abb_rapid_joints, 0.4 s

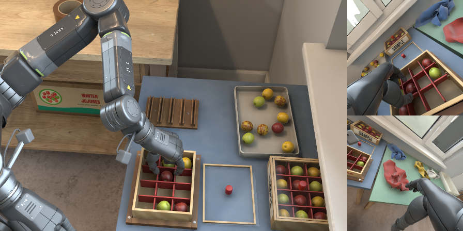R joints 127 29 -65 127 -95 115 -82, 429 -75 187, 0 0 -100, 100 -9 0, 96, tips 15 -12 123, 21 106 124, 4 106 125, -13 107 122, -28 104 102. L joints -33 129 55 122 69 -72 91, 546 233 53, 0 0 -100, -96 -29 0, 21, tips 15 -21 125, 15 -72 126, 6 -43 69, -10 -41 61, -22 -41 55. Torso joints 86. Camera 801 -382 1034, -24 61 -76, 93 36 0
T_ROB_R: MoveAbsJ [126.7,28.7,-65.4,126.8,-95.4,114.8,-82.5], vmax, fine, tool0;
T_ROB_R: g_MoveTo 96.0;
T_ROB_R: Set_thumb [15.0,-12.0,123.1];
T_ROB_R: Set_index [21.1,105.6,124.2];
T_ROB_R: Set_middle [4.0,106.3,125.3];
T_ROB_R: Set_ring [-12.5,106.7,121.6];
T_ROB_R: Set_little [-28.1,104.4,102.2];
T_ROB_L: MoveAbsJ [-33.0,129.2,55.4,122.4,69.1,-71.8,90.7], vmax, fine, tool0;
T_ROB_L: g_MoveTo 21.4;
T_ROB_L: Set_thumb [14.8,-21.4,124.5];
T_ROB_L: Set_index [14.9,-72.2,125.8];
T_ROB_L: Set_middle [6.4,-43.4,69.0];
T_ROB_L: Set_ring [-9.6,-40.9,60.6];
T_ROB_L: Set_little [-21.6,-41.1,54.8];
Set_torso [85.9];

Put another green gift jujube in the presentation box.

T_ROB_L: MoveAbsJ [-32.7,129.2,55.6,122.3,69.6,-72.0,90.4], vmax, fine, tool0;
T_ROB_L: g_MoveTo 21.8;
T_ROB_L: Set_thumb [14.9,-20.8,124.6];
T_ROB_L: Set_index [14.9,-72.3,125.8];
T_ROB_L: Set_middle [6.4,-43.6,72.8];
T_ROB_L: Set_ring [-9.6,-41.1,63.9];
T_ROB_L: Set_little [-21.0,-39.4,59.7];
